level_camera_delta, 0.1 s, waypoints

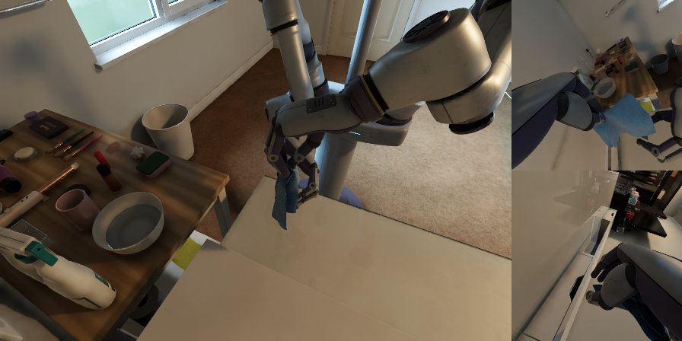R 55 487 364, -45 37 -81, 87 0 -49, 28, tips 16 29 137, 24 73 138, 6 74 138, -14 74 134. L 41 314 320, -21 98 1, 97 21 -12, 0, tips 17 -42 137, 23 -57 138, 5 -56 139, -12 -53 134. Camera 1358, -3 73 69, 100 5 0

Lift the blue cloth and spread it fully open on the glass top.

R500500501500500500494t500503500i500496500m500496500r500496500 L500500500500499499500t503467485i498519491m500512494r500500500
